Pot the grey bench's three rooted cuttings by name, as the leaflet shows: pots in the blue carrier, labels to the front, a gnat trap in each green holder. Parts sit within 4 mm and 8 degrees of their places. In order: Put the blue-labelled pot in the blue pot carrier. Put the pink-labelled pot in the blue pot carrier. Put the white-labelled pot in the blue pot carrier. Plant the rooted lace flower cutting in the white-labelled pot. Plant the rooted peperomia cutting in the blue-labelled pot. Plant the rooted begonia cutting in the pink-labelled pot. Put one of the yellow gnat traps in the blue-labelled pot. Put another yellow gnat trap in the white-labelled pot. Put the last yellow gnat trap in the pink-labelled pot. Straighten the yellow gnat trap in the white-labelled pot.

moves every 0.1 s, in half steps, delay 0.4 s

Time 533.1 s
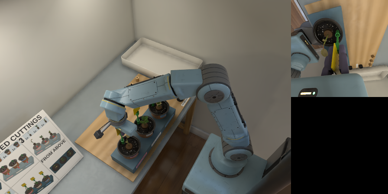C551 R467700365497600500416498554010e545623361

hold
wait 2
R500490500
R499478502
R499456502
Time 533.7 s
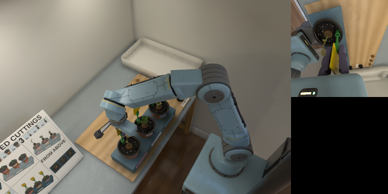C551 R467700365497600500416498554016e545623361

R500438500
R501424498
R501424498
R502440501
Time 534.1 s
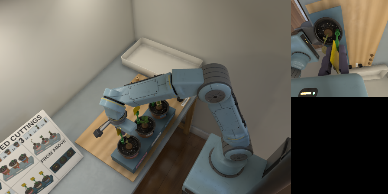C551 R466697365497600500416498554016e546623361

R502464501
R500486500
R498496499
hold
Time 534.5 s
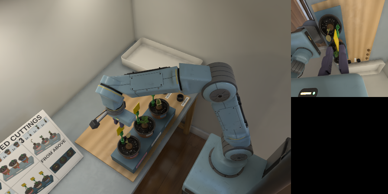C551 R467681365497600499416498554016e549622361

hold
R506500507500502500540
R516498515500502500540
R528496528500500500540
R541494539500500500540
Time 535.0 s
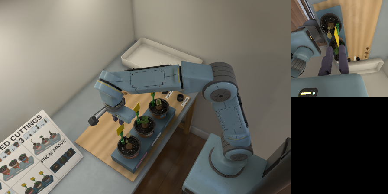C551 R467678364497600500416498554016e549622361

R558492555500500500533
R571490566
R580488576
R584488582
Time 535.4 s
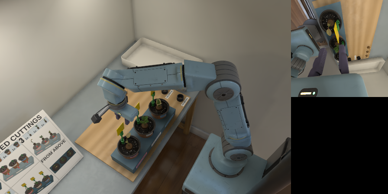C551 R470677368497600500416498555038e552620362

R589488581
R588488583501500498500
R586488582
R581490578
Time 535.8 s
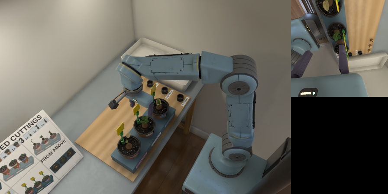C551 R485676382497600499416498555071e565617363

R573490567
R563492559
R550494547
R539496539
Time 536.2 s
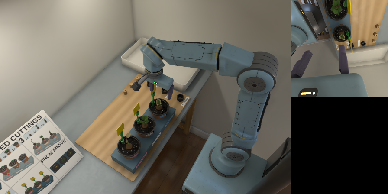C551 R504673400497600499416498554071e577615363

R527496525
R516496515
R506498507
R501500503
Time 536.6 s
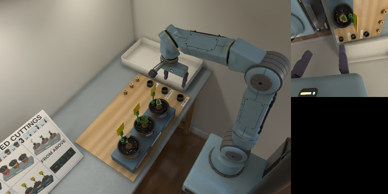C551 R518671413497600499416498554071e583614363

hold
hold
R494502493502500501460
R487504484503500499460
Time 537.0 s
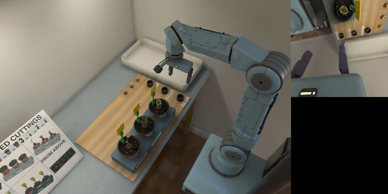C551 R522671417497600499416498554071e584614363

R475506471501500498460
R463508458500500500463
R449512442500498500500
R439516429501498498500
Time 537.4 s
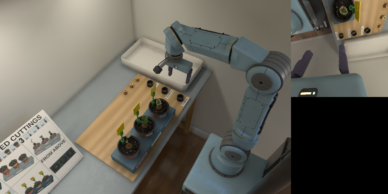C551 R521671416497600500416497555066e584614363

R430520420503498497500
R428518419
R436516426501498498500
R445516438
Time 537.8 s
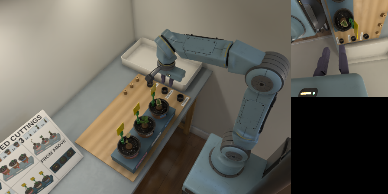C551 R512673405498600500416498554023e582614362

R457514451500498500500
R468514462
R480510475
R487506484
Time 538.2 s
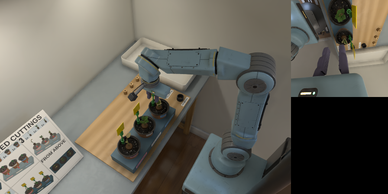C551 R497677389500600502415499553023e575615362

R494502493
hold
hold
R493500508500500500493
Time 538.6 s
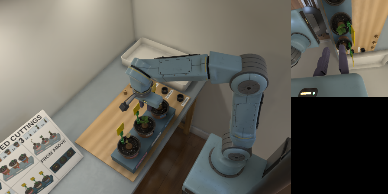C551 R491680381500600503415499553023e569616362

R483500515
R468502526
R458508535503498499500
R463530535
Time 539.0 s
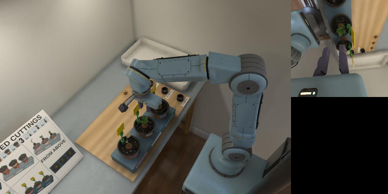C551 R490680381500600502415499552023e569616362

R478550524
R491562512
R498566506
R504556501
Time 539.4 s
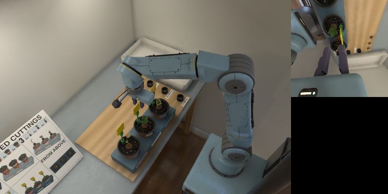C551 R483681387501600503414499552018e562617365

R504544500
R503530499
R503518499
R503506499
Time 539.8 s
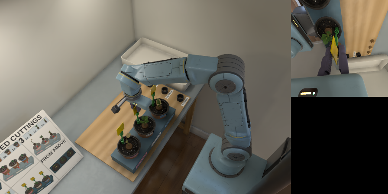C551 R481695390501600504414499552016e556619367

hold
R500500500
hold
R500500500500500500483
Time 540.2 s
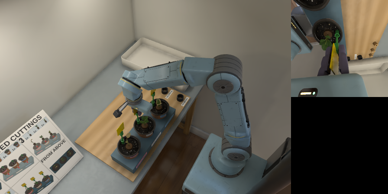C551 R482701389501600504414499552016e555620367

hold
hold
hold
hold
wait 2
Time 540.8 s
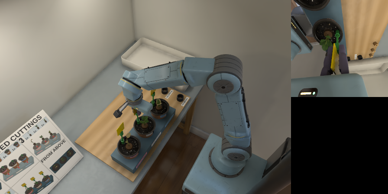C551 R482701389501600504414499552011e555620367

R499500502499502502500
R501500503497502503500
R503500503496502505500
R503500503496504505500
R503500503497504503500
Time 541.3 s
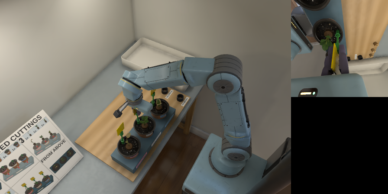C551 R482701389501600503414499552010e555620367

R503500503497502503500
hold
hold
hold
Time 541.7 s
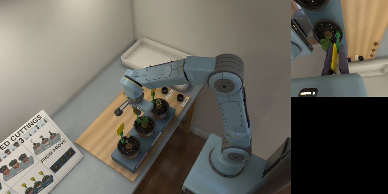C551 R483701390498600501416498554010e556620368

R500500500500500500510
R500500500500500500505
hold
hold
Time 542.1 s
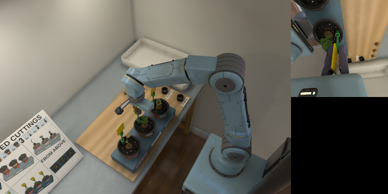C551 R483701390497600499416498554010e557619368

R500496500
R498486499
R497468501
R500446500
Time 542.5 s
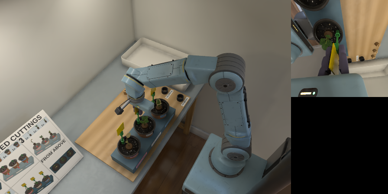C551 R483700390497600499416498554016e557619368

R504430501
R502420501
R502432501
R500454500
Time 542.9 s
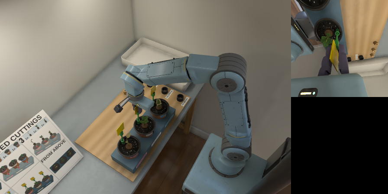C551 R483696390497600499416498554016e557619368

R500474500
R500490500
hold
hold
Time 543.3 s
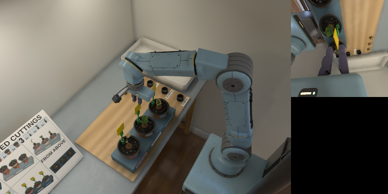C551 R483680390497600499416498554016e561618366

hold
R507500505500500500540
R515498510500500500540
R529494520500500500540
R544492530500500500540
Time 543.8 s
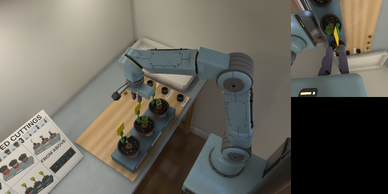C551 R483678390497600499416498554016e562618366

R563488543500500500531
R574486552
R583484558
R585484556501500498500
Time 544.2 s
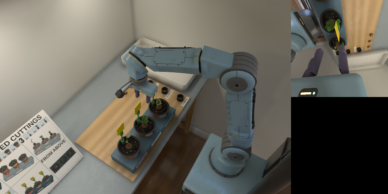C551 R488677394497600499416498554048e564617366

R579486552
R566488545
R551492535
R539492528
